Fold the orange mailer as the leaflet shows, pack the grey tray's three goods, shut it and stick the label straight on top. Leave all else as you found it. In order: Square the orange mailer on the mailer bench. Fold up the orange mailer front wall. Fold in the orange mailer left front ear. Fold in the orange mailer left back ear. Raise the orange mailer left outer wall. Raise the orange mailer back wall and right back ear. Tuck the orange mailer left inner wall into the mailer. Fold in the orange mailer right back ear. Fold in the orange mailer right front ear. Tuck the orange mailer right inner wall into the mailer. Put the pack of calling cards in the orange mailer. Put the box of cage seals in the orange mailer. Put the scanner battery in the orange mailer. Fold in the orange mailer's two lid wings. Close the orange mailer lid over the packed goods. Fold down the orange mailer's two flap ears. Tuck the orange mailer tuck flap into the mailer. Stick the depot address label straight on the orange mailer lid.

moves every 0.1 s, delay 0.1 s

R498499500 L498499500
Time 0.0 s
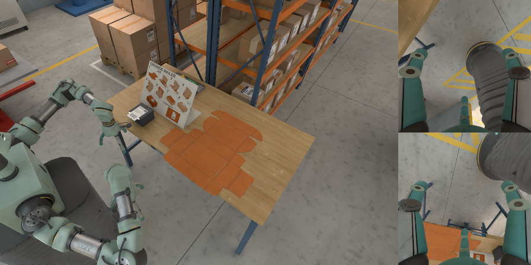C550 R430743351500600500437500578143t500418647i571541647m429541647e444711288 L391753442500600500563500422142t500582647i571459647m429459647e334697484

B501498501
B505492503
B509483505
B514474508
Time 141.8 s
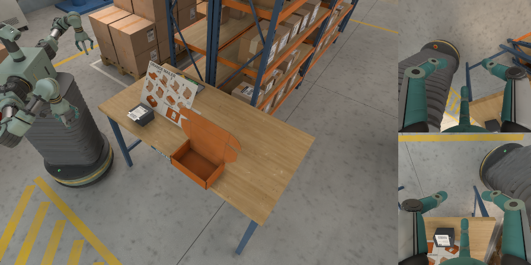C550 R322739470500600500465500594074t500455646i539522646m461523647e286709416 L288745661500600500564500577074t500545647i539477647m461477647e237716697

B493530487
B494526489
B495522490
B495518492
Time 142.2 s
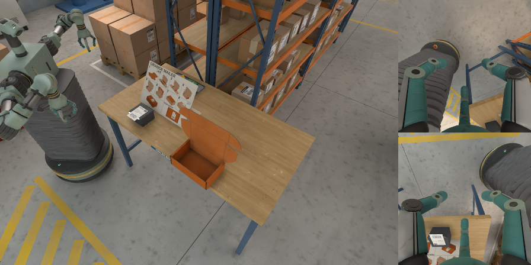C550 R316739479500600500469500595074t500455646i539522646m461523647e277709427 L290745672500600500567500574074t500545647i539477647m461477647e240716710

B496515494
B497511495
B499507497
hold
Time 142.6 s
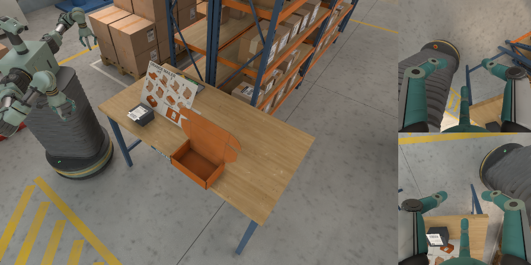C550 R313739483500600500471500596074t500455646i539522646m461523647e273709433 L290745676500600500568500573074t500545647i539477647m461477647e241716716

B501503499
B503505499
B506510498
B508515498
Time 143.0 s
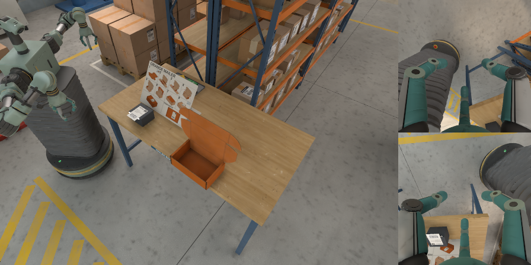C550 R314740484500600500471500596074t500455646i539522646m461523647e273709434 L291745677500600500569500573074t500545647i539477647m461477647e242716718

B511520497
B514524496
B517528495
B519532494
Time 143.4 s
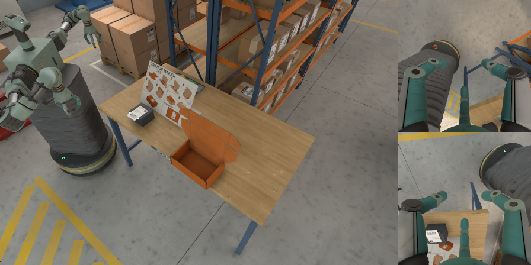C550 R319740492500600500472500596074t500455646i539522646m461523647e277709441 L298745686500600500569500572074t500545647i539477647m461477647e249716726

B521535494
B523539493
B525543493
B527547492
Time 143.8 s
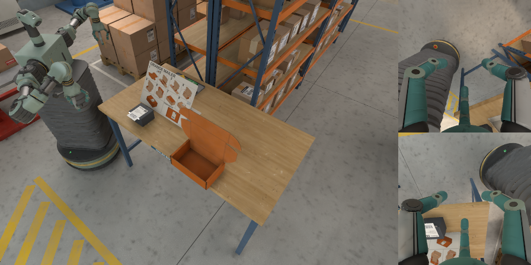C550 R327740505500600500474500596074t500455646i539522646m461523647e284709455 L311745699500600500571500571074t500545647i539477647m461477647e261716740

B529550492
B531553491
B532555491
B533557490
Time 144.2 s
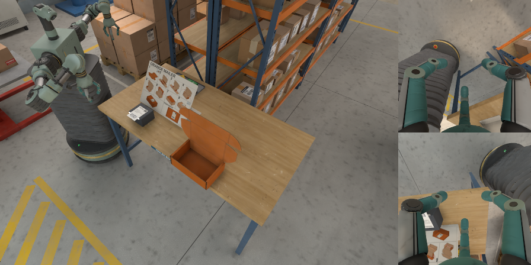C550 R340740524500600500476500597074t500455646i539522646m461523647e295709474 L328745718500600500573500569074t500545647i539477647m461477647e279716759

B535559490
B536561489
B537563489
B538564489
